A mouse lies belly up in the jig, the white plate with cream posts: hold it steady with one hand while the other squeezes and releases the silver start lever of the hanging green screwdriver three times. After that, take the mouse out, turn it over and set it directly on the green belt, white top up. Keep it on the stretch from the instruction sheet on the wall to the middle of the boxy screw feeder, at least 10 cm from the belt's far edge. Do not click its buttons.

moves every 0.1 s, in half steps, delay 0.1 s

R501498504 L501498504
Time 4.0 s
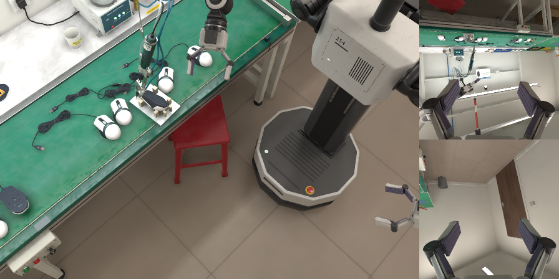C563 R509750422487549414596485477096e561687523 L624761333419544537453487413096e724718365

R501494504 L501494504
R501484503e498486495 L501484504e494484498
R501470503e496470494 L501468503e494468498
R501458504e496460494 L501456503e494456498
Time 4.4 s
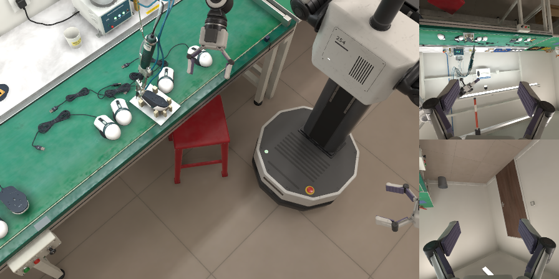C563 R509747422487550414596485477096e561686523 L623759333419544537453488413096e724717365

R501448504e499458497 L501448504e493452502
R499448504e501458496 L501448504e493452502
R499454504e498460495 L501452504e494454500
R501458504e496460494 L501456504e494456498
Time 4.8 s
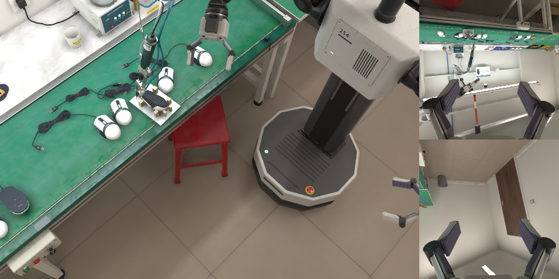C563 R509737422487550414596485477096e562677523 L624749333419544537453487413096e724708365

R501456503e498458495 L501454504e494454498
R501456504e498458495 L501454503e494456498
R501458504e495460496 L501458503e494458498
R501456504e495460496 L501458504e494456498
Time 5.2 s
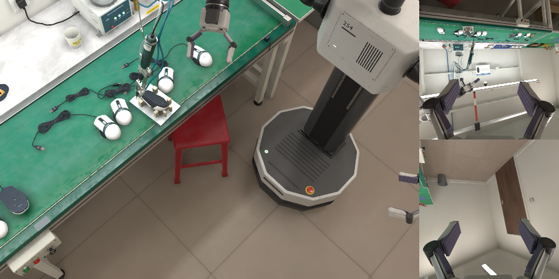C563 R509728422487550414596485477096e562668523 L624739333419544537453487413096e724699365

R501458504e496458494 L501458504e494456498
R501456504e496458494 L501456504e494456498
R501460504e496458494 L501458504e494456498
R499470502e490462492 L501468504e496462494
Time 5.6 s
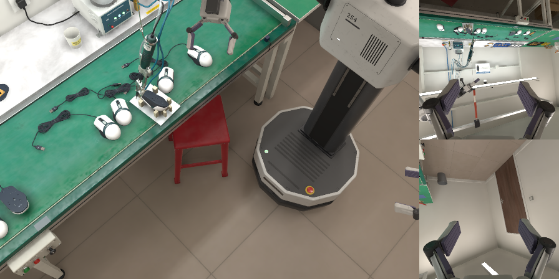C563 R509719422487550414596485477096e562659523 L623731333419544537453487413096e724690365

R499484502e492476493 L501482504e496476494
hold
R501498504 L501498503
hold
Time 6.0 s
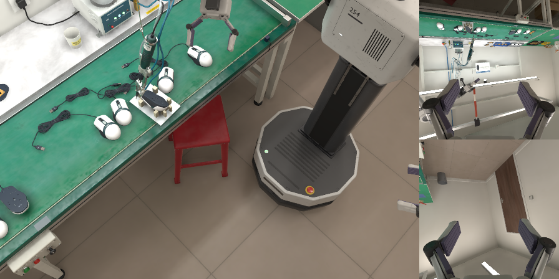C563 R509717422487550414596485477096e561653523 L623728333419544537453488413096e724685365

hold
R495512507504498508500 L493498508492504504500
R486532510510498519493 L479500511482510508491
R474558518523496532500 L460502515470516512500
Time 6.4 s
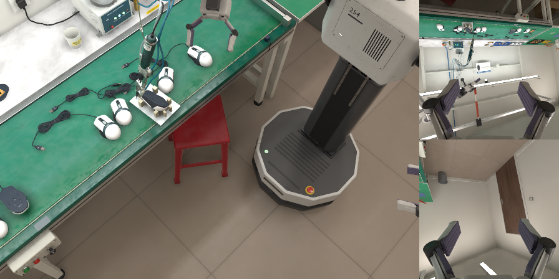C563 R509718422486551415597489477096e561654523 L623728333419544537451483414096e724685365

R468574529531494543489 L446504519460522517485
R467580539538492548500 L439506522453526519500
R469576544542492547495 L438506524449528522493
R472568547545492546500 L440504525449528522500
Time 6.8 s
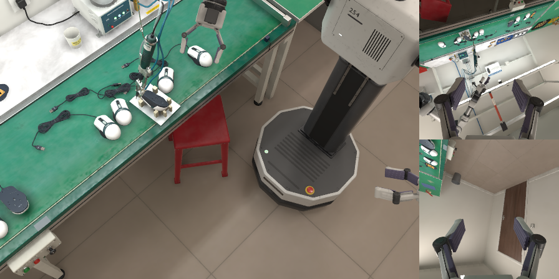C563 R502734428472562427596524484081e558655520 L611729336420546538442454433078e712677366

R477560547546492544496 L443504522451526523493
R481546540537494533500 L453504519461520520500
R488536532530496522500 L465504515471516515500
R490526526526498516500 L472502511476512513500
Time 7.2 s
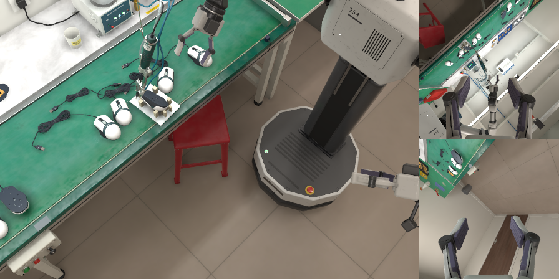C563 R497745436457571444586551500074e556656516 L600731340419546537441429461067e697671368

R490524526526496516500 L472500511477512511495
R488532534533494521500 L463502514469516514500
R480542548546492525497 L446504521456522520500
R473548556556492529500 L434508525449526524500
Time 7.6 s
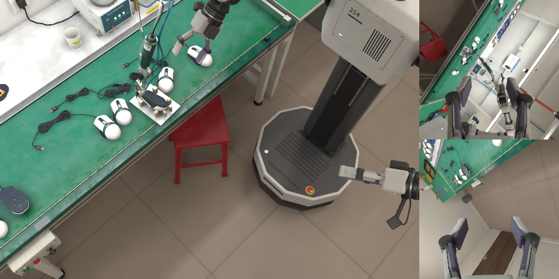C563 R494751442449575459578561516074e556656512 L592732342419546536446417484062e689669369

R471546557559492526500 L431508526446528525500
R471542557561492524500 L431510526445530527500
R473538556563492521500 L432508524445530527500
R474534554563494519500 L432508524443528528500
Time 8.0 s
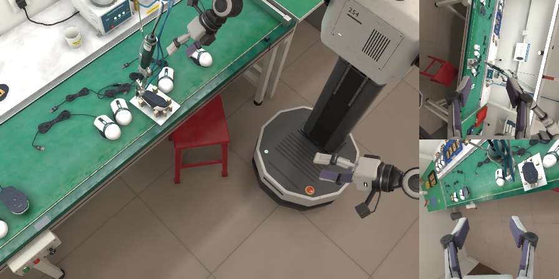C563 R487761454437576488564561547071e554659503 L577734347419546536463412528062e672667374

R474532554564494517500 L431508526443528528500
R474530554565494515500 L430508528443528528500
R475528552564496512500 L433508527445528529500
R478522543554496509500 L442506524452522525500
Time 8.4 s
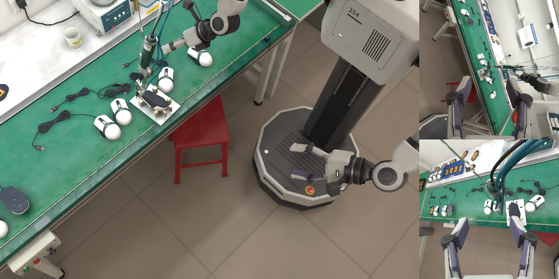C563 R481768465428568517555539574071e550665491 L562736352417544534489427567062e656667379

R485514529538498505500 L460504517465516519500
R494504517522500504500 L481500510481510512500
hold
R506496502501500503500
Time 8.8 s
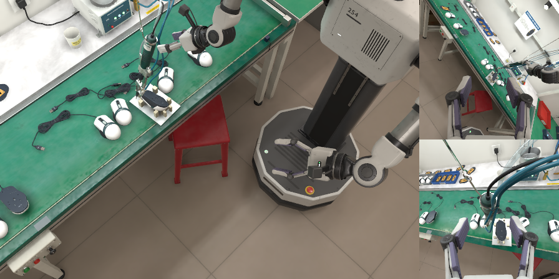C563 R478771470426559532553522582071e545671484 L554738355416542534504443582062e647669383

hold
L502498501
R499500502
R494504504499500497500
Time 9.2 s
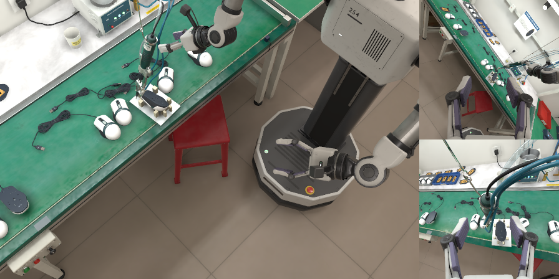C563 R479771470425558532553522582071e545671484 L554737355416542534504443582062e647669383

R488508509
R475516516498500495500
R462526522496498494500 L503498503
R452534525
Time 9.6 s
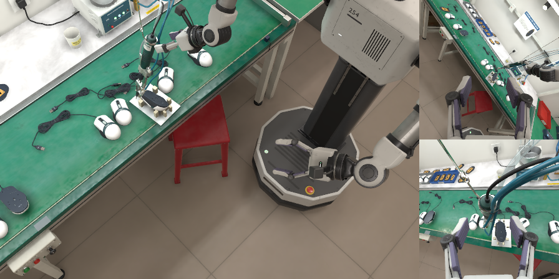C563 R474773472427561531553522582071e541673487 L554737355416542534504443582062e647669383

R453538523
R456536520500500500500
R465532515
R476522513
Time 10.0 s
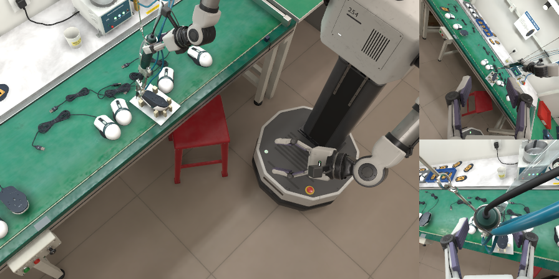C563 R464782477428563530553521582071e531680494 L554738355416542534504443582062e647669383

R486514510
R494506506
hold
hold
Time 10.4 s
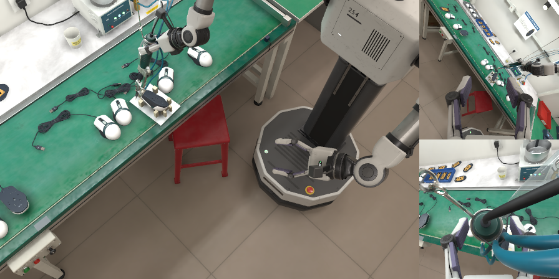C563 R461785478428562530553522582071e526684496 L554737355416542534504443582062e647669383

R503498499500500500460
R503498499500500500460
R504498501500500500460
hold
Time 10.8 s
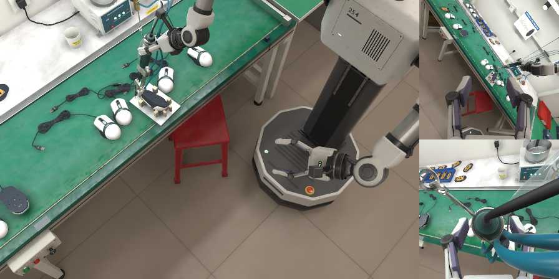C563 R460785478428562530553522582071e526685496 L554738355416542534504443582062e647669383

hold
R504498501500500500460
R504498501500500500461
hold
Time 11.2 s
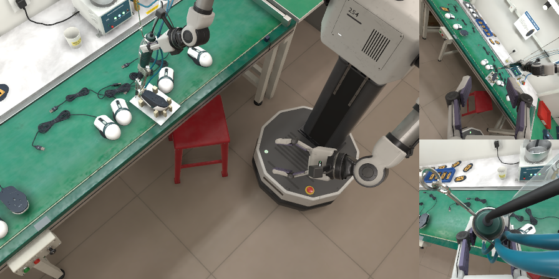C563 R461785478428562530553522582039e526684496 L554737355416542534504443582062e647669383

hold
hold
hold
hold
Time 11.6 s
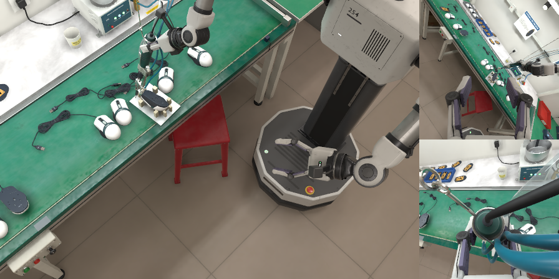C563 R461785478428562530553522582038e526684496 L554737355416542534504443582062e647669383

R504496501
R506496502
hold
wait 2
R507494486496498501500 L494500504492504504500
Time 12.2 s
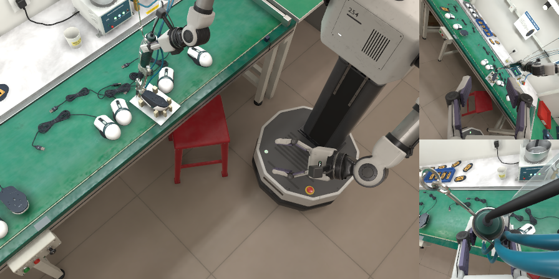C563 R461785478428562530553522582038e526684496 L554737355416542534504443582062e647669383

R512490468492496499500 L480502508482508508500
R516484444488494498500 L463506514467514516500
R519480424484492496500 L448510519455518524500
R523474415482490498500 L439512522449522528500
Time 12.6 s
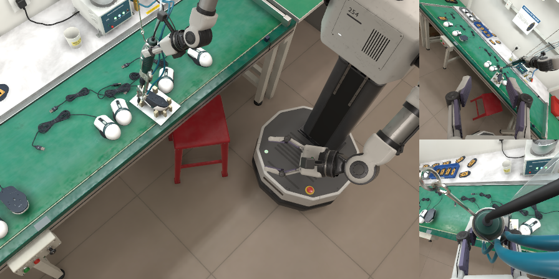C563 R463783470428565524551526582038e529682492 L548738357415541533515458590062e642671384

R525472413482488498500 L436512524447524530500
R525470413482488496500 L437510526447522530500
R525468413481488495500 L437510528447522530500
R524464415480490497500 L434510529447522530500
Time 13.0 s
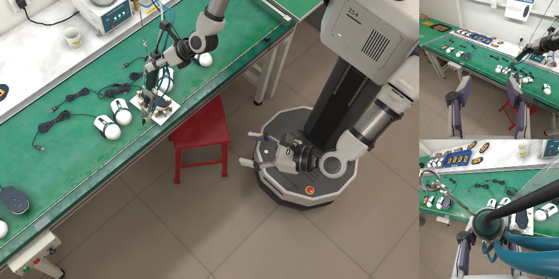C563 R467778452429570510546535582038e539677483 L533741362413536533535499594062e631676389

R524462415480490497500 L432512529447520530500
R524462415482490498500 L428516529446520531500
R524460415482490498500 L424516532449520530500
R526456416482490498500 L419518535454516526500
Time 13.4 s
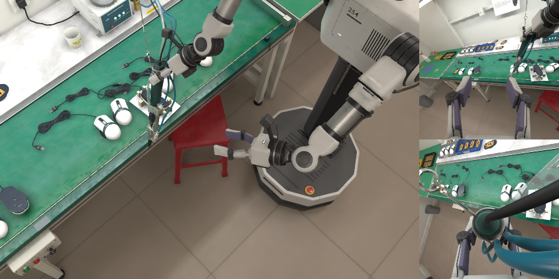C563 R472771434431572495541545580038e548674476 L518745368411531534545542579062e620685393

R525454420480490497500 L420518533465512521500
R525452420480490497500 L439516527480506514500
R525450420480490497500 L462510518
R525444420481490499500 L485504507
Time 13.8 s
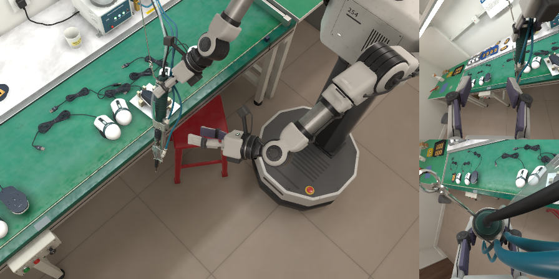C563 R477762417434573481537553576038e556672471 L502749375410527535544563564062e610696396

R526442422481490499500 L499500502
R526444429482490498500
R523448436482490498500 L506498500500500500500
R519452441482492498500
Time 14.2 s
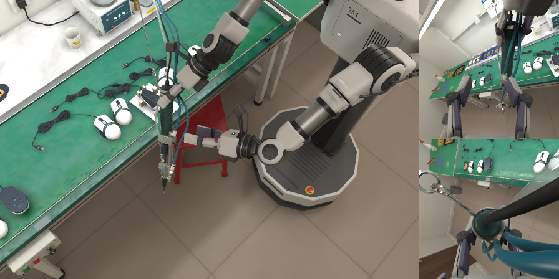C563 R481751402438571468533561572038e563670468 L501749375410527535544563564062e609699396

R516454444484492498500
R514462456488494498500
R513474471492498499500
R511486483494500500500
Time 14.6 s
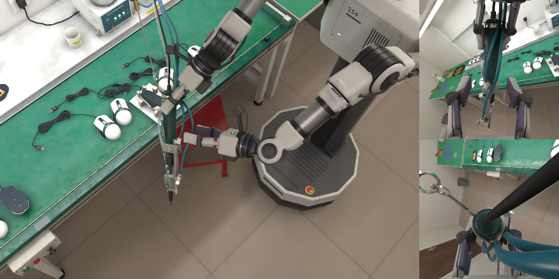C563 R484743393441570459531567568038e566670467 L500749376410527535544563564062e609699396

hold
hold
hold
hold
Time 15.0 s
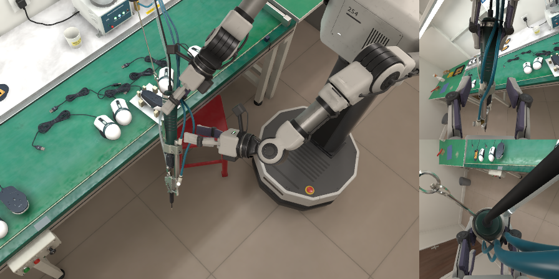C563 R484742393441569458531568567038e566669466 L500749376410527535544563564062e609699396

L505498498
L508496496
L510496495
hold
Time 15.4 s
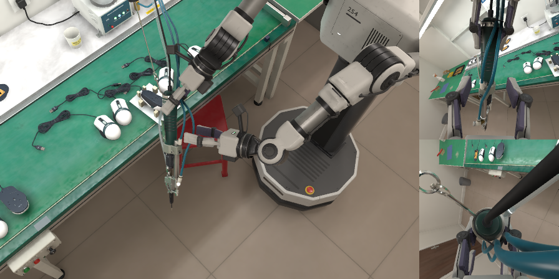C563 R484742392441569458531568567038e566669466 L501749375410527535544563564062e609699396

L508498496
hold
hold
R504504495497498501500 L500502500
R503508497 L495504502
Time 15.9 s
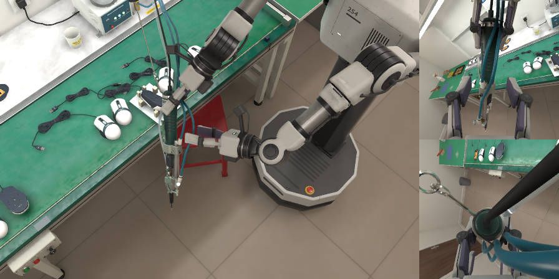C563 R484742392441569458531568567038e566669466 L501749375410527535544563564062e609698396

R503510497498498499500 L484508509502502501500
R503512497499498497500 L474512512503502503500
R503510497498498499500 L467516514
L465514513
